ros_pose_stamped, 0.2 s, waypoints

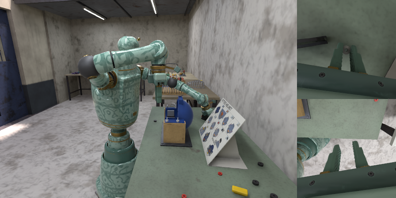R 457 -360 1130, 0 0 -100, 50 -87 0, 27. L 693 315 799, 40 22 -89, 48 -88 0, 16. Base. Camera 689 -1061 1327, -36 90 -26, 93 37 -2
right_pose: {position: {x: 0.4568, y: -0.3598, z: 1.1303}, orientation: {x: 0.966, y: 0.259, z: 0.001, w: 0.002}}
right_gripper: {position: 0.0268}
left_pose: {position: {x: 0.6931, y: 0.3149, z: 0.7985}, orientation: {x: -0.942, y: -0.243, z: -0.227, w: 0.057}}
left_gripper: {position: 0.0160}
base: {forward: 0.0000, left: 0.0000, turn_left: 0.000}

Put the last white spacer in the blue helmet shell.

right_pose: {position: {x: 0.4564, y: -0.3596, z: 1.1306}, orientation: {x: 0.966, y: 0.260, z: 0.001, w: 0.001}}
left_pose: {position: {x: 0.6920, y: 0.3124, z: 0.8422}, orientation: {x: -0.957, y: -0.169, z: -0.230, w: 0.040}}
left_gripper: {position: 0.0004}
base: {forward: 0.0000, left: -0.0001, turn_left: 0.000}
